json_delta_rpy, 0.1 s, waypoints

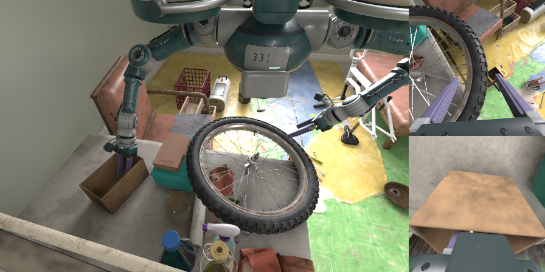R 357 -469 46, 43 -13 -89, 29 96 0, 30. L 55 172 116, -23 -57 -79, -86 49 -11, 80. Camera 740 -37 718, -69 -18 -70, -22 98 -4

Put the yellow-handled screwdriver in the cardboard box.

{"right": {"position": {"x": -0.2, "y": -0.1, "z": 10.0}, "rotation": {"roll": 0.3, "pitch": 0.4, "yaw": -0.1}}, "left": {"position": {"x": 0.1, "y": 0.0, "z": 0.0}, "rotation": {"roll": -0.7, "pitch": -0.4, "yaw": -0.4}}}
